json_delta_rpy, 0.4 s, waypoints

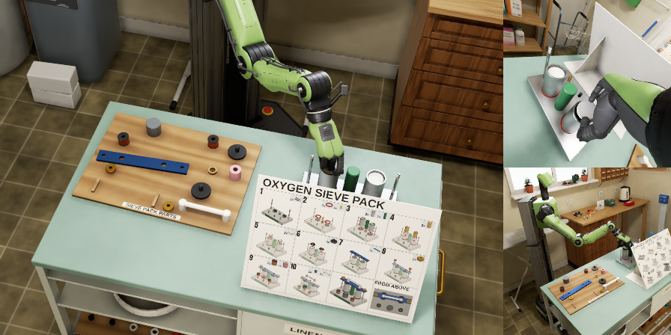R 701 -239 127, 3 6 -100, 95 -30 1, 22, tips 16 21 106, 17 72 108, 6 45 65, -10 42 58. Base. Camera 1471 -1108 1500, -50 39 -78, 58 81 4

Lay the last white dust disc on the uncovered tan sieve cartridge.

{"arm": {"position": {"x": -0.1, "y": 0.9, "z": -6.9}, "rotation": {"roll": 1.1, "pitch": -0.7, "yaw": -1.9}, "grip": 0.07, "thumb": {"thumb_x": -0.4, "thumb_y": 2.8, "thumb_z": -1.1}, "index": {"index_x": 0.5, "index_y": -4.9, "index_z": -1.4}, "middle": {"middle_x": 0.0, "middle_y": -1.0, "middle_z": 1.2}, "ring": {"ring_x": 0.0, "ring_y": -0.8, "ring_z": 0.9}}}
